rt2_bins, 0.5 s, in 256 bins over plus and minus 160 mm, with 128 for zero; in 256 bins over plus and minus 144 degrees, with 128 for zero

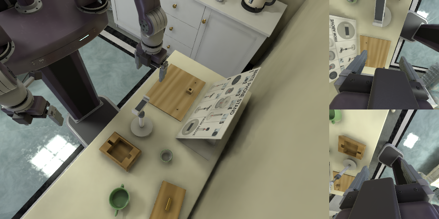R 300 -213 1094, 1 0 -100, -71 -70 -1, 94. L 395 179 1108, 1 -1 -100, -98 -21 -1, 94. Base. Camera 715 -154 1694, -25 38 -89, 72 69 9

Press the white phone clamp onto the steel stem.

0 128 128 128 128 128 128 0 128 129 128 128 128 128 0 128 128 128
